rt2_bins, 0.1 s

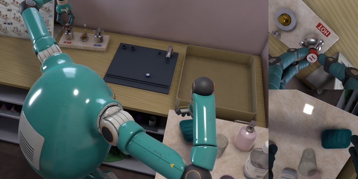R 303 -382 254, 0 1 -100, 50 87 0, 126, tips 0 -75 146, 12 74 147, -12 74 147. L 376 701 140, 0 -1 -100, -99 16 0, 14, tips 0 16 145, 12 -16 146, -12 -15 146. Base. Camera -314 -738 1187, 45 51 -73, 76 -65 1

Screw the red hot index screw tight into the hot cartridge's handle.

0 128 128 128 128 128 128 0 128 128 128 128 128 128 128 128 128 128 128 127 128 128 128 255 128 128 128 128 128 128 128 128 128 128 128 128
